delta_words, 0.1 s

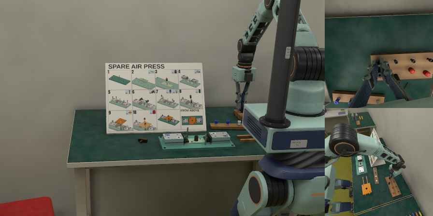R 387 595 1800, 0 100 0, 93 0 37, 8. Base. Camera 649, 1 33 95, 100 -3 0

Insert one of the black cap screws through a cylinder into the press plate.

R up 11 close 8 B500500500
